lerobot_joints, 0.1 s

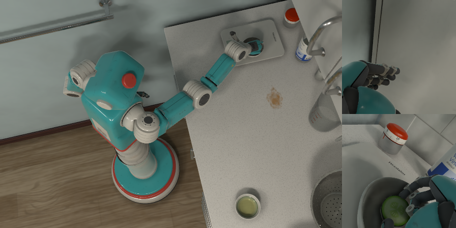R joints 77 10 -13 38 5 -59 41, 575 -198 942, 33 21 -92, 82 -55 16, 16, tips 11 13 72, 11 50 72, 4 29 45, -6 27 40, -14 27 36. L joints -11 34 -46 71 21 31 73, 186 84 637, 16 -88 -45, -97 -21 7, 63, tips 10 8 81, 14 -69 82, 3 -70 83, -8 -70 80, -19 -69 68. Torso joints 309. Camera -119 -518 2201, 21 28 -94, 67 -74 -7
{"right_j1.pos": 77.4, "right_j2.pos": 10.2, "right_j3.pos": -12.7, "right_j4.pos": 38.1, "right_j5.pos": 5.4, "right_j6.pos": -58.7, "right_j7.pos": 40.5, "right_grip.pos": 25, "right_thumb_x.pos": 10.7, "right_thumb_y.pos": 13.4, "right_thumb_z.pos": 72.1, "right_index_x.pos": 10.6, "right_index_y.pos": 49.9, "right_index_z.pos": 72.3, "right_middle_x.pos": 4.0, "right_middle_y.pos": 28.9, "right_middle_z.pos": 45.0, "right_ring_x.pos": -6.4, "right_ring_y.pos": 27.4, "right_ring_z.pos": 39.8, "right_little_x.pos": -14.2, "right_little_y.pos": 26.7, "right_little_z.pos": 36.0, "left_j1.pos": -10.8, "left_j2.pos": 33.8, "left_j3.pos": -46.4, "left_j4.pos": 71.3, "left_j5.pos": 20.8, "left_j6.pos": 30.7, "left_j7.pos": 73.2, "left_grip.pos": 100, "left_thumb_x.pos": 9.9, "left_thumb_y.pos": 7.6, "left_thumb_z.pos": 81.4, "left_index_x.pos": 13.9, "left_index_y.pos": -69.4, "left_index_z.pos": 82.1, "left_middle_x.pos": 2.6, "left_middle_y.pos": -69.7, "left_middle_z.pos": 82.7, "left_ring_x.pos": -8.3, "left_ring_y.pos": -70.3, "left_ring_z.pos": 80.2, "left_little_x.pos": -18.6, "left_little_y.pos": -68.6, "left_little_z.pos": 67.6, "t1.pos": 309.4}

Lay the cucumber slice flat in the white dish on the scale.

{"right_j1.pos": 77.0, "right_j2.pos": 10.2, "right_j3.pos": -12.7, "right_j4.pos": 38.5, "right_j5.pos": 5.4, "right_j6.pos": -58.7, "right_j7.pos": 40.6, "right_grip.pos": 2, "right_thumb_x.pos": 10.8, "right_thumb_y.pos": 16.7, "right_thumb_z.pos": 71.2, "right_index_x.pos": 11.3, "right_index_y.pos": 46.4, "right_index_z.pos": 71.9, "right_middle_x.pos": 4.0, "right_middle_y.pos": 28.9, "right_middle_z.pos": 45.6, "right_ring_x.pos": -6.5, "right_ring_y.pos": 27.5, "right_ring_z.pos": 39.8, "right_little_x.pos": -14.0, "right_little_y.pos": 26.7, "right_little_z.pos": 36.0, "left_j1.pos": -10.8, "left_j2.pos": 33.8, "left_j3.pos": -46.4, "left_j4.pos": 71.3, "left_j5.pos": 20.8, "left_j6.pos": 30.7, "left_j7.pos": 73.2, "left_grip.pos": 100, "left_thumb_x.pos": 9.9, "left_thumb_y.pos": 7.6, "left_thumb_z.pos": 81.4, "left_index_x.pos": 13.9, "left_index_y.pos": -69.4, "left_index_z.pos": 82.1, "left_middle_x.pos": 2.6, "left_middle_y.pos": -69.7, "left_middle_z.pos": 82.7, "left_ring_x.pos": -8.3, "left_ring_y.pos": -70.3, "left_ring_z.pos": 80.2, "left_little_x.pos": -18.6, "left_little_y.pos": -68.6, "left_little_z.pos": 67.6, "t1.pos": 309.4}
